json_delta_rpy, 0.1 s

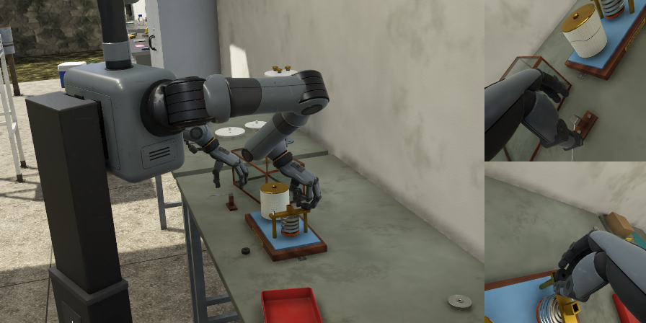R 538 -140 130, 0 -1 -100, 35 -94 0, 22, tips 16 26 124, 25 65 124, 6 64 125, -13 40 66. L 549 225 91, 0 -1 -100, -62 78 -1, 68, tips 17 -4 124, 27 -89 125, 6 -89 125, -16 -88 121. Base. Camera -629 -1216 837, 61 71 -34, 74 -67 -6

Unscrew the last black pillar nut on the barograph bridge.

{"right": {"rotation": {"roll": 0.0, "pitch": 0.0, "yaw": 0.4}, "grip": 0.20, "index": {"index_x": -0.2, "index_y": -1.7, "index_z": 1.0}, "middle": {"middle_x": 0.0, "middle_y": -2.4, "middle_z": 0.1}}}
